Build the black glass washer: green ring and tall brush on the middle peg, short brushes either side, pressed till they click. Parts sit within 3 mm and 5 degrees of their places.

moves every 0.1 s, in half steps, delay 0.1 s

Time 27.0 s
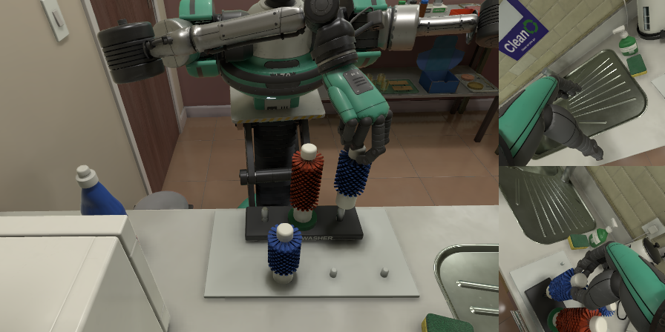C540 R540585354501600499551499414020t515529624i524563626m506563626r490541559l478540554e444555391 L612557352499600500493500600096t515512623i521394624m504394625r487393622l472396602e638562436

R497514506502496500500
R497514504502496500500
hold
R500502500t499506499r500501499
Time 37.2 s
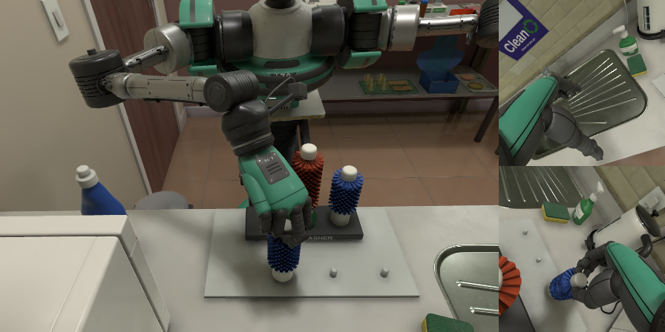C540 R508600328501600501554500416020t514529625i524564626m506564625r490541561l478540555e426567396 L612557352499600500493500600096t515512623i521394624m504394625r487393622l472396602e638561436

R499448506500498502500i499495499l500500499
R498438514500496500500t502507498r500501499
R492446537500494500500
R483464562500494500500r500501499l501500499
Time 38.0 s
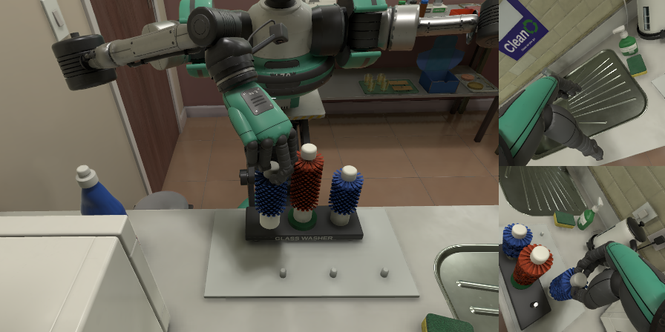C540 R503585349501600500559499419020t515529624i524564626m506564625r490542559l479540554e415562404 L612557352499600500493500600096t515512623i521394624m504394625r487393622l472396602e638561437

R490498545
R493504527502498502500
R496508513
R497510508500498500500
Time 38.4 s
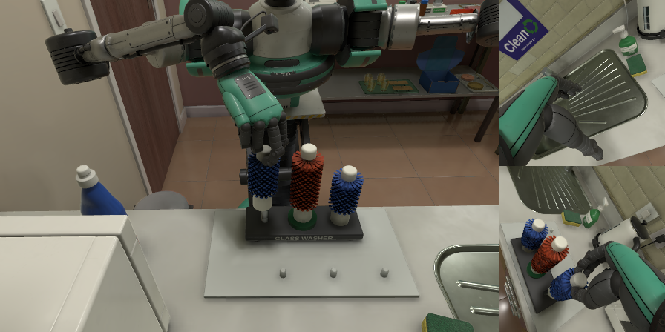C540 R501586356500600500560500420020t515529624i524564626m506564625r490542559l479540554e412562407 L612557352499600500493500600096t515512623i521394624m504394625r487393622l472396602e638561437

R499512504
R499512504
R500508502
Rt500506499
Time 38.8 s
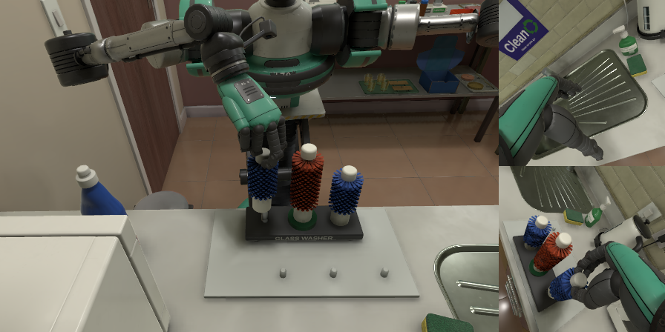C540 R501588356500600500561500421020t515529624i524564626m506564625r490542559l479540554e411563407 L612557352499600500493500600096t515512623i521394624m504394625r487393622l472396602e638561437

hold
hold
R506504503
R510508504
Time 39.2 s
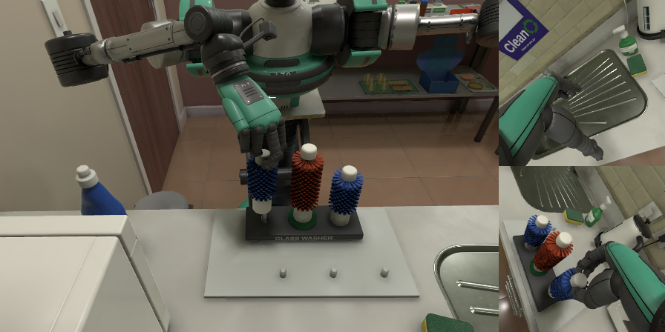C540 R501589357500600500561500421020t514529625i524564626m506564625r490542559l479540554e411563407 L612557352499600500493500600096t515512623i521394624m504394625r487393622l472396602e638561437

R510512502
R506512501
R502514500
R500512500
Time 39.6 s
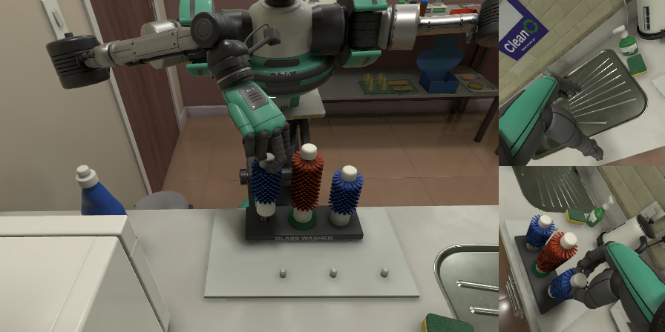C540 R503592357500600500561500421020t514529625i524564626m506564625r490542559l479540554e411564407 L612557352499600500493500600096t515512623i521394624m504394625r487393622l472396602e638561437

R498508502
hold
hold
hold
hold
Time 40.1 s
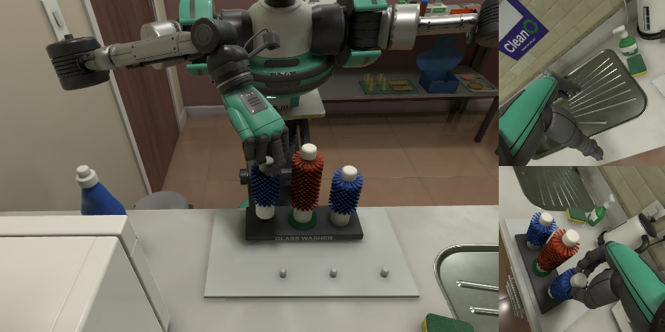C540 R502593357500600500561500421020t514529625i524564626m506564625r490542559l479540554e411564407 L612557352499600500493500600096t515512623i521394624m504394625r487393622l472396602e638561437

R498510500
R494522497t502507498
R494528497
R496526499
R498526500
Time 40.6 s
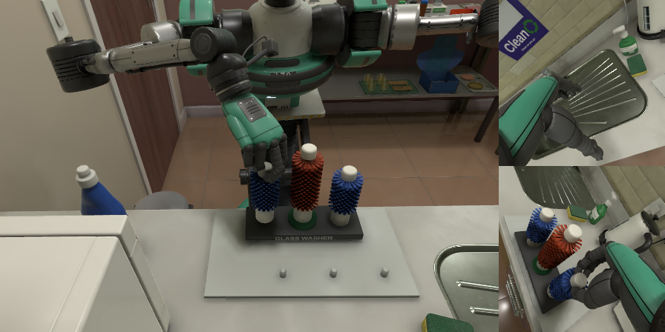C540 R502597356500600500561500421020t515529624i524564626m506564625r490542559l479540554e410567408 L612557352499600500493500600096t515512623i521394624m504394625r487393622l472396602e638561437

R498526500
R500534502
R500544500
R498546498
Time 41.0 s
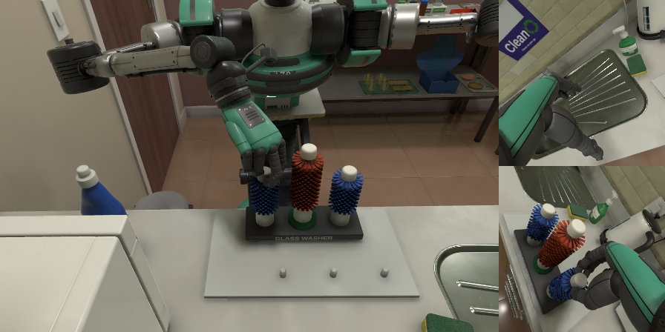C540 R502599357501600498561498421020t515529624i524563626m506564625r490542559l479540554e409568408 L612557353499600499493500600096t515512623i521394624m504394625r487393622l472396602e638561437

R498542498
R498532498
R498518498
R498506500
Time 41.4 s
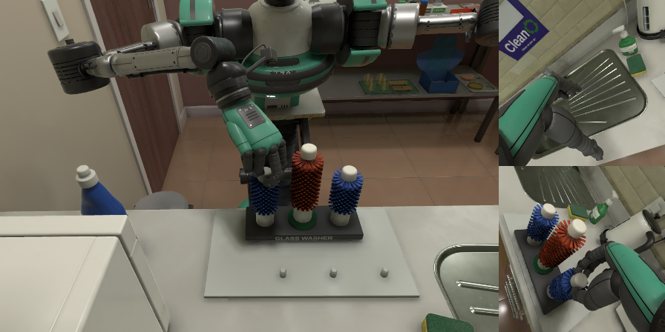C540 R502599357501600499561499421020t515528624i524563625m506563625r490542559l479540554e410568408 L612557353499600500493500600096t515512623i521394624m504394625r487393622l472396602e638561437

R498496500
R500494502
R500494502
hold
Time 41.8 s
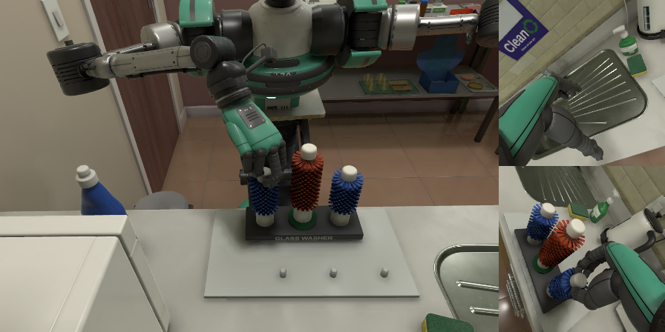C540 R501599356500600500561500421020t515529624i524563626m506564625r490542559l479540554e410567408 L612557352499600500493500600096t515512623i521394624m504394625r487393622l472396602e638561437

hold
Rt500505499i499496499
Rt500502500i500499500m500499500
Rt500499500i500501500m500501500
Rt500499500i500501500m500502500
Rt500498500i500502500m500502500
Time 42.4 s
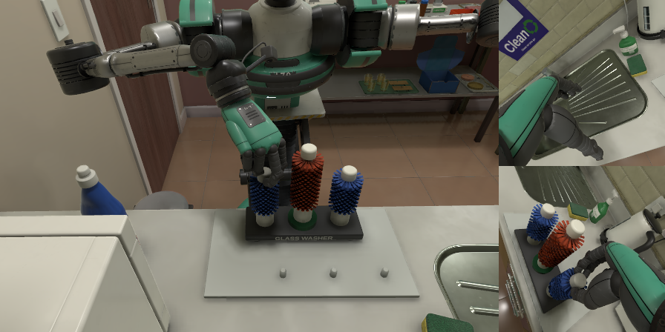C540 R501598356500600500561500421023t515528624i524565626m506565625r490542559l479540554e410567408 L612557352499600500493500600096t515512623i521394624m504394625r487393622l472396602e638561437

Rt500497500i500503500m500503500
Rt500495500i500506500m500505500r500500501l500500501
Rt500497500i500505499m500504500r500500502l500499502
R500500500t500498500i500503499l501498503
Rr500500502l501498503
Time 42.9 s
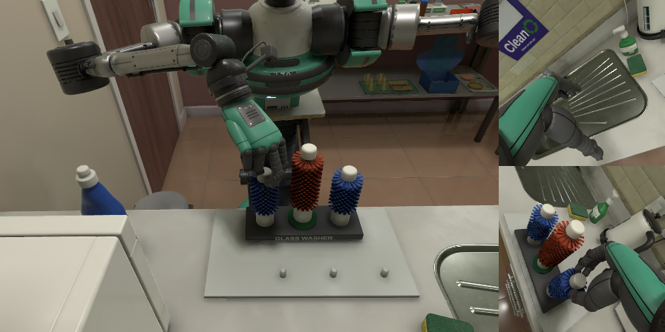C540 R501598356500600500561500421032t515524624i524571626m506570625r490542561l478540555e410567408 L612557352499600500493500600096t515512623i521394624m504394625r487393622l472396602e638561437

R500498500r500500502
R500488500i500499500r500500502l500500502
R500476500r500500502
R500468502
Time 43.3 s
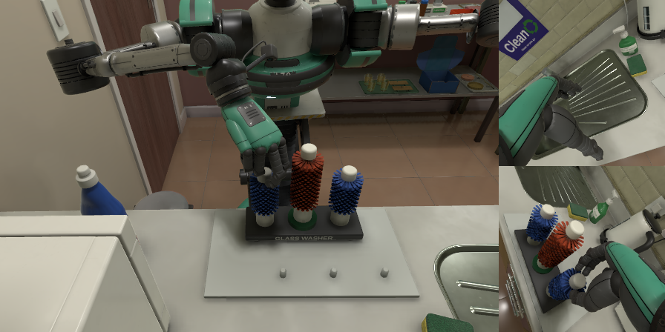C540 R501597356500600500561500421033t515523624i524571625m506570625r490542563l479538558e410566408 L612557352499600500493500600096t515512623i521394624m504394625r487393622l472396602e638561437

R499462504r500499501l500501501
R499458518r500499501
R498456536e494476509
R500456561r500499501
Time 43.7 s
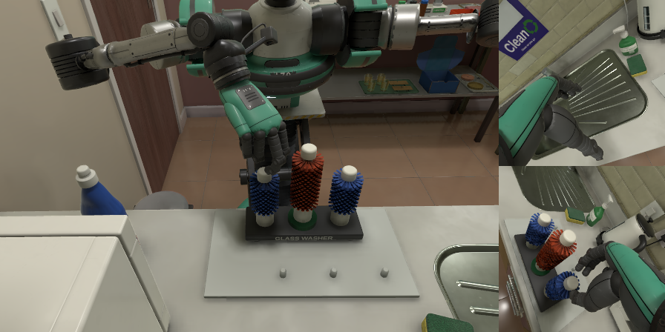C540 R501588359500600500561500421032t515523624i524570625m506570625r490541565l478539559e410563408 L612557352499600500493500600096t515512623i521394624m504394625r487393622l472396602e638561437

R499460577
R498462583
R498464581r500500501
R499472567502500502500
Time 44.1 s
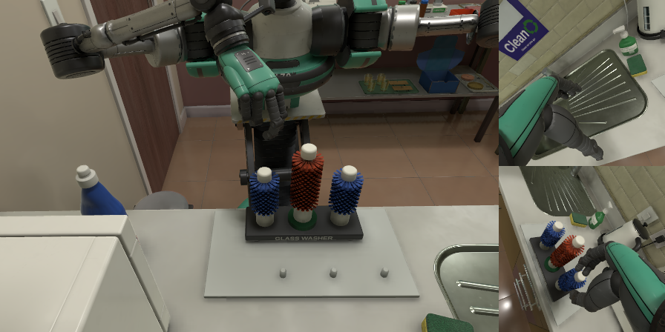C540 R501580375500600500561499421032t515523624i524570625m506570625r490540566l478539559e407559412 L612557352499600500493500600096t515512623i521394624m504394625r487393622l472396602e638561436

R498480546
R500488524
hold
hold
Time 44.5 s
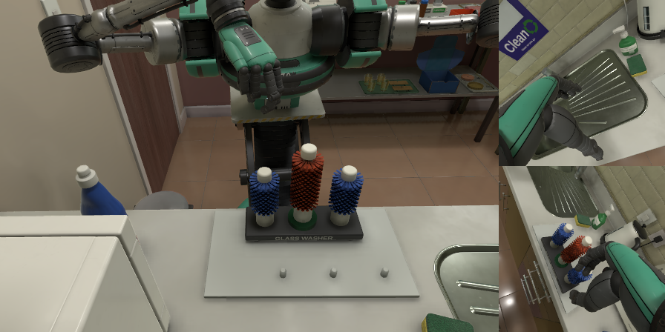C540 R501576383499600500561500421032t515523624i524570625m506570625r490540566l478539559e407557413 L612557352499600500493500600096t515512623i521394624m504394625r487393622l472396602e638561436

hold
hold
hold
hold
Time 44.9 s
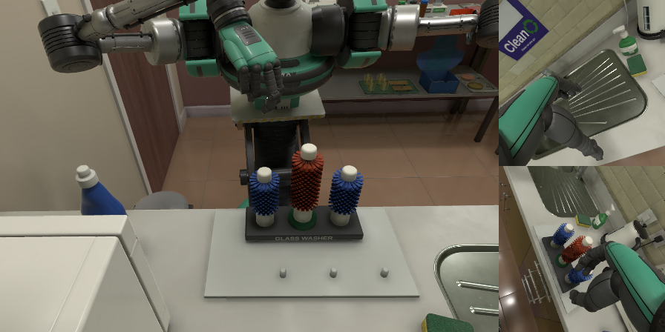C540 R501576383499600500561501421032t515523624i524570625m506570625r490540566l478539559e407557413 L612557352499600500493500600096t515512623i521394624m504394625r487393622l472396602e638561436

hold
hold
hold
hold
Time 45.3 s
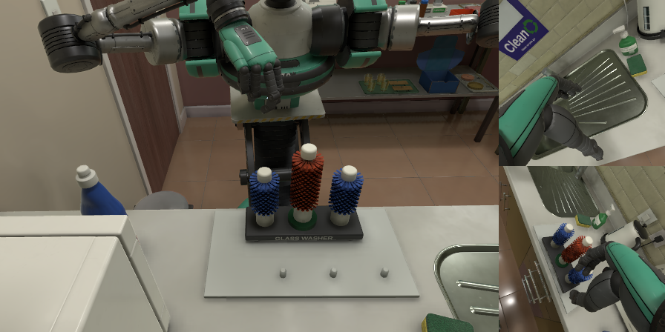C540 R501576383499600500561501421032t515523624i524570625m506570625r490540566l478539559e407557413 L612557352499600500493500600096t515512623i521394624m504394625r487393622l472396602e638561436

hold
hold
hold
hold
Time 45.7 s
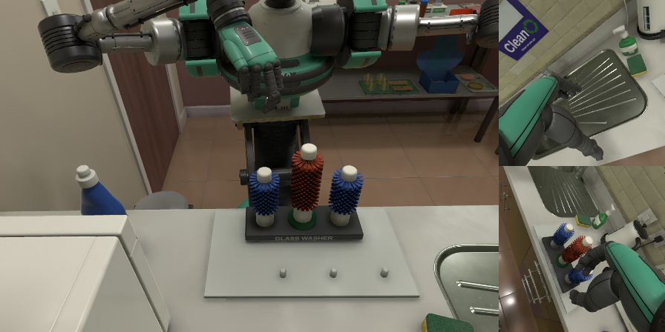C540 R501576383499600500561501421032t515523624i524570625m506570625r490540566l478539559e407557413 L612557352499600500493500600096t515512623i521394624m504394625r487393622l472396602e638561436

done
